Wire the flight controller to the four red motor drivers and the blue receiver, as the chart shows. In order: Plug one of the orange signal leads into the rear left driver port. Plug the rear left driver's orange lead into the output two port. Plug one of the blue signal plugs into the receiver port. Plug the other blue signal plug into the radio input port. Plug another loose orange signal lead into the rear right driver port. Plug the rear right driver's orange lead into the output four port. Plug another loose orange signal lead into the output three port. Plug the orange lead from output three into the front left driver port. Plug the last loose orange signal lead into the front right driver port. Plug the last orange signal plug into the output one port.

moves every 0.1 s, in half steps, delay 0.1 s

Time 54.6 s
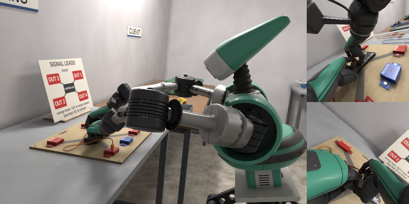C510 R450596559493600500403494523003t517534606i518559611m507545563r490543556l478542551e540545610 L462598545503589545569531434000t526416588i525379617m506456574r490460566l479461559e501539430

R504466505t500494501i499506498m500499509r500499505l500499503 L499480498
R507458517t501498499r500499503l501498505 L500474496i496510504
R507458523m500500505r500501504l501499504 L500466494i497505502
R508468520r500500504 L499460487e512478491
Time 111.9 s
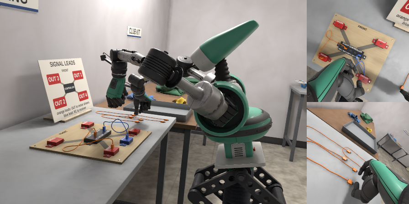C510 R490593649501600500533499594012t518528607i517567607m506543575r490540566l479539560e545527676 L473565585540569560552429547012t518472606i518434608m506456574r490460566l478461559e506517491

hold
hold
R499512498501498502500
R499524496499496503500e497502497
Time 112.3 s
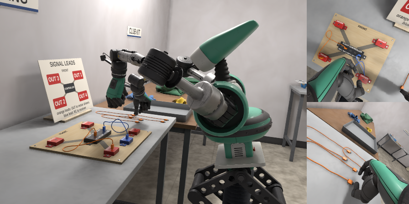C510 R490593649501600500533499594012t518528607i517567607m506543575r490540566l479539560e545527676 L473565585540569560552429547012t518472606i518434608m506456574r490460566l478461559e506517491

R499538496499496503500e495496493
R497542497499496503500e493502494
R497536499501496502500e491506495
R502530499
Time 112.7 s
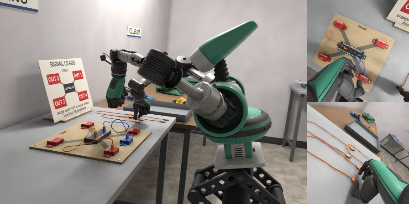C510 R489600648499600500530500595012t518528607i517567607m506543575r490540566l479539560e544527675 L473565585540569560552429547012t518472606i518434608m506456574r490460566l478461559e506518491

R500516500
R500512500
hold
Rt500499500
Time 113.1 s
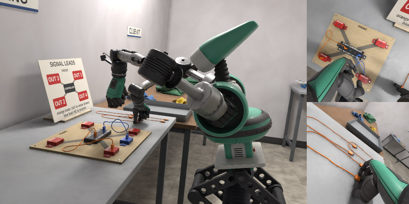C510 R489604648499600501529500596012t517528606i517567607m506543575r490540566l479539560e543529674 L473565585540569560552429547012t518472606i518434608m506456574r490460566l478461559e506518491

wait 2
Rt500504501i500496501
hold
Ri500496500
Rt500503500i500495500
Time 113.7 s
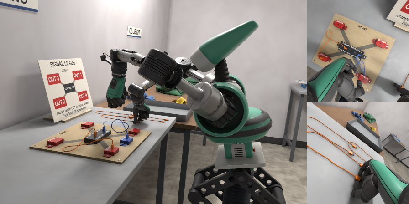C510 R489604648499600501529500596009t517530606i518564608m506543575r490540566l479539560e543529674 L473565585540569560552429547012t518472606i518434608m506456574r490460566l478461559e506518491

hold
Ri500495500
Rt500502500i500495500
Rt500502500i500498500
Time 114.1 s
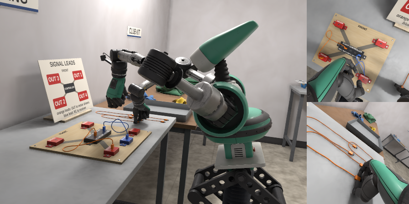C510 R489605648499600501529500596004t517533606i518560607m506543575r490540566l479539560e543529674 L473565585540569560552429547012t518472606i518434608m506456574r490460566l478461559e506518491

Rt500501499i500499499m500500499r500500499l500500499
Rt501503498i501496498m500500497r500500497l500500497
Rt501506497i501494497l501500497
Rm500500497r500500497
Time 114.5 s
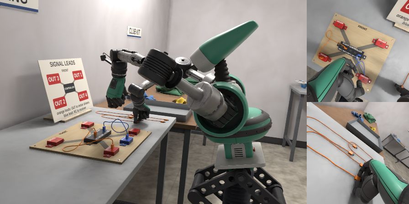C510 R489605648499600501529500596003t517533606i518558607m506543573r490540565l478539559e543529674 L473565585540569560552429547012t518472606i518434608m506456574r490460566l478461559e506518491

Rt500507497i501493497m500500497r500500497l501501497
Rm500500497
Rm500500497r500500497
Rt501507497m500500497r500500497l500500498
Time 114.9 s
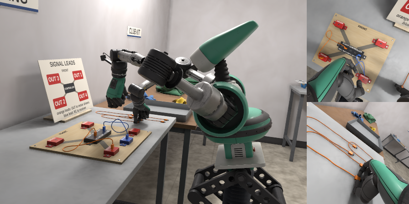C510 R489605648499600501529500596002t517534606i518558607m506544570r490540561l479540555e543529674 L473565585540569560552429547012t518472606i518434608m506456574r490460566l478461559e506518491

hold
Rm500500497r500501497l500501498
R502498499
R502492499m500500497l500501498 L500500500501500502500
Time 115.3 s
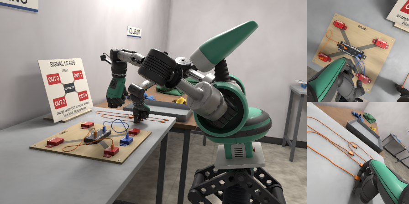C510 R489605648499600501529500596002t518534606i518558607m506544566r490540558l479540553e543529674 L473565585540569560552429547012t518472606i518434608m506456574r490460566l478461559e506518491

R500486500
R499476496499498503500m500501498r500501499l500501499
R497466493500494504500 L502498499498500501500
R496460484499488509500
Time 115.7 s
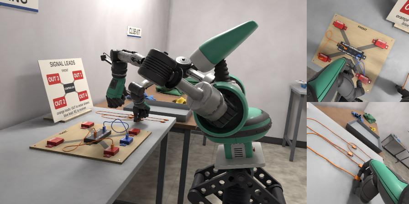C510 R489602648498600500529500596002t518534606i518558607m506544563r490541557l478541551e543528675 L473565585540569560553429547012t518472606i518434608m506456574r490460566l478461559e506518491

R493458477499480513500m500501500r499502500
R490456469498474518500
R489456466497472520500
R488458464495472521500
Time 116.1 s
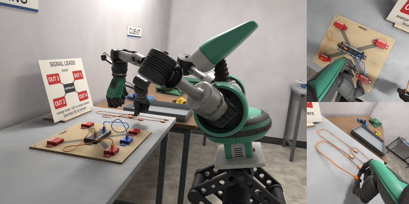C510 R487593643489599499515503599003t518534606i518558607m506545563r490543556l478542551e547524675 L473565585540570559553430548012t518472606i518434608m506456574r490460566l478461559e506517491

R486458465495472521500
R486460465497470520500
R487462462497470520500
R486470458497470520500e513486501 L500500500
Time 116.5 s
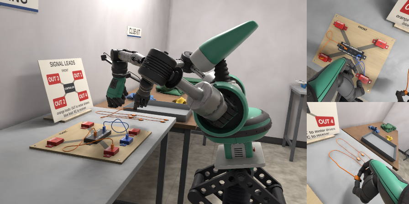C510 R484584635474596492493506600003t518534606i518558607m506545563r490543556l478542551e551521677 L473565585540570559553430548012t518472606i518434608m506456574r490460566l478461559e506517491

R482478455497470520500
R481486452497470520500
R480488450495472521500
R480490450495472521500
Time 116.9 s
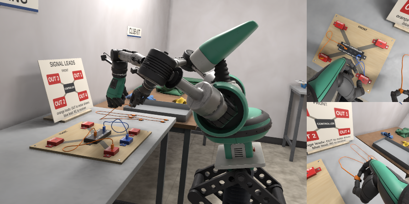C510 R480579626463591484471505595003t518534606i518558607m506545563r490543556l478542551e552519677 L473565585540570559553430548012t518472606i518434608m506456574r490460566l478461559e506517491

R478490451497470520500
R480490450498470522500
R480488450496470523500
R478488451495470521500
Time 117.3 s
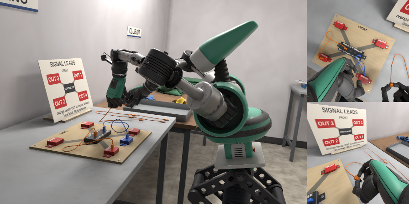C510 R475576614454584473450501587003t518534606i518558607m506545563r490543556l478542551e551520677 L473565585540570559553430548012t518472606i518434608m506456574r490460566l478461559e506517491

R479490452497470520500e495504498
R479490452497472520500e492504497
R480490454497472520500e493508498
R483492462496476517500
